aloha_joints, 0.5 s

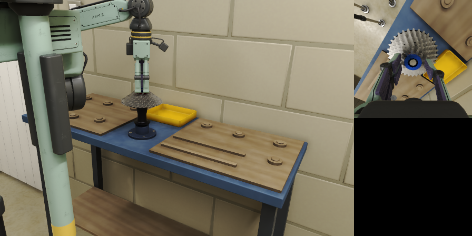R joints -67 101 63 126 -115 -104 167, 566 11 178, 0 0 -100, 79 62 0, 52. Torso joints 618. Base. Camera -208 -580 424, 81 47 -35, 51 -86 3
[-1.173, 1.763, 1.101, 2.208, -2.013, -1.817, 2.910, 0.44, 0.618, 0.000, 0.000, 0.000]

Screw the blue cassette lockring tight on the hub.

[-1.210, 1.832, 0.953, 2.209, -2.169, -1.871, 2.870, 0.44, 0.620, 0.000, 0.000, 0.000]
